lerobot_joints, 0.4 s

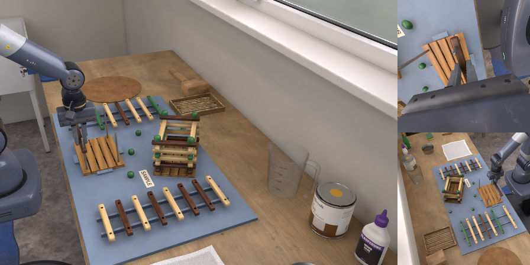R joints -5 8 122 0 50 -85, 326 25 109, 0 0 -100, -100 0 0, 15. Torso joints 531. Base. Camera 237 -1071 794, 36 77 -53, 91 -41 2
{"j1.pos": -5.3, "j2.pos": 7.8, "j3.pos": 121.8, "j4.pos": 0.3, "j5.pos": 50.2, "j6.pos": -85.1, "grip.pos": 14, "t1.pos": 530.7, "forward.pos": 0.0, "left.pos": 0.0, "turn_left.pos": 0.0}

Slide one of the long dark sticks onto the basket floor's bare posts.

{"j1.pos": -5.3, "j2.pos": 18.0, "j3.pos": 125.6, "j4.pos": 0.4, "j5.pos": 35.9, "j6.pos": -85.2, "grip.pos": 0, "t1.pos": 530.8, "forward.pos": 0.0, "left.pos": 0.2, "turn_left.pos": 0.0}
